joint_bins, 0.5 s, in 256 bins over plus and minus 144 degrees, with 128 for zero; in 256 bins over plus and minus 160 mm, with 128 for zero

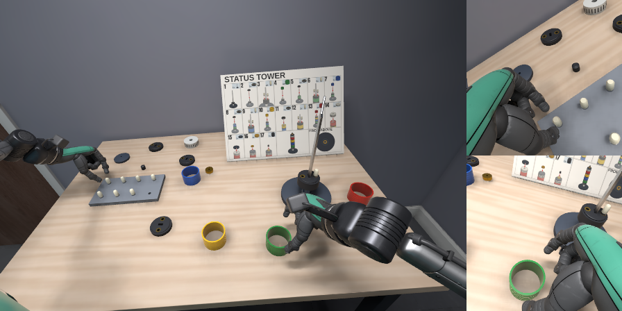R joints 58 34 -66 118 35 -64 70, 459 53 834, -9 40 -91, 97 24 0, 49, tips 15 3 125, 16 90 125, 7 44 74, -10 40 66, -21 39 59. L joints 49 86 -57 59 130 -44 -28, 478 650 814, 6 -27 -96, -97 -24 0, 13, tips 15 -27 125, 15 -66 126, 6 -43 75, -10 -41 66, -21 -39 59. Torso joints 202. Base. Head 22 28. Camera 162 34 1263, 72 33 -61, 37 -93 -7

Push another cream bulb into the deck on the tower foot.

128 128 128 128 128 128 128 130 128 128 128 128 128 128 128 128 128 128 128 128 128 128 128 127 127 128 128 129 130 127 0 128 120 128 129 137 128 128 128 128 128 128 128 128 128 128 128 128 128 128 128 128
